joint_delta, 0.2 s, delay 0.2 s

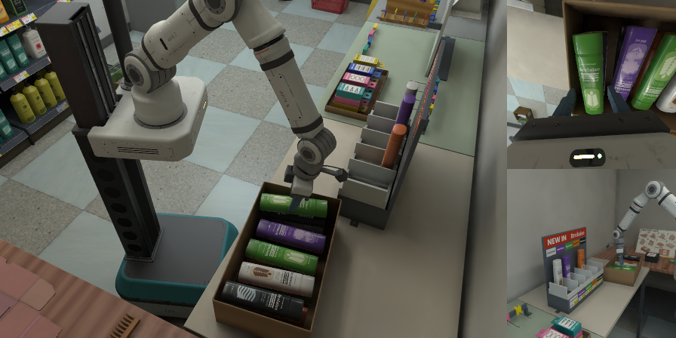R joints 30 43 104 3 46 -30, 486 -234 138, -17 15 -97, -5 -99 -14, 60. Torso joints 608. Base. Camera 456 -936 937, -8 70 -71, 99 11 -1

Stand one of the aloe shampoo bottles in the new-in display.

R499522499502478499500 B500500500
